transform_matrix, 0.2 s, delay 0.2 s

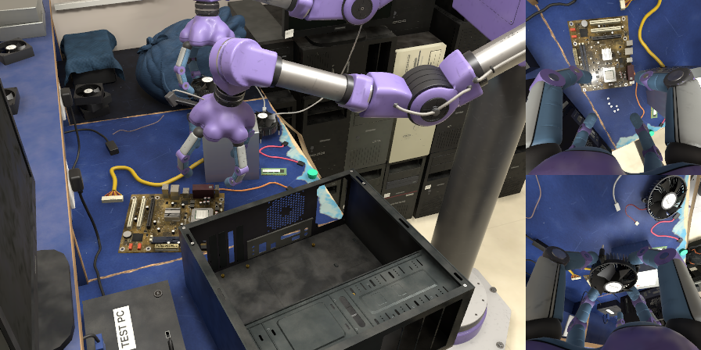R 765 -127 963, 7 25 -97, -45 87 19, 82, tips 0 -51 178, 49 0 178, 1 51 178, -51 0 178. L 784 163 941, 21 -16 -96, 48 -84 24, 108, tips 0 64 179, 64 0 179, 0 -64 179, -64 0 179. Camera 845 1130 1681, -14 -76 -63, -98 17 0
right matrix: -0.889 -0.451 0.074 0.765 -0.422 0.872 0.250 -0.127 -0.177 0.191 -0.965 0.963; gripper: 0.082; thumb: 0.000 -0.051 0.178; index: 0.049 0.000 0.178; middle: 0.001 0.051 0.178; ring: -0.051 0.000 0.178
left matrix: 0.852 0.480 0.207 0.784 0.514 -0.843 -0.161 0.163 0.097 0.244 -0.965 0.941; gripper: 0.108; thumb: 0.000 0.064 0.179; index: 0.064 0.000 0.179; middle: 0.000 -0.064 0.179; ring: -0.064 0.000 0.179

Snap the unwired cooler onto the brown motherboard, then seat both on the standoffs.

right matrix: -0.729 -0.684 -0.005 0.753 -0.660 0.701 0.271 -0.089 -0.182 0.201 -0.963 0.974; gripper: 0.067; thumb: 0.000 -0.028 0.170; index: 0.018 -0.001 0.166; middle: 0.000 0.019 0.166; ring: -0.019 0.000 0.166
left matrix: 0.904 0.407 0.131 0.777 0.423 -0.897 -0.129 0.200 0.065 0.172 -0.983 1.001; ring: -0.064 0.000 0.178
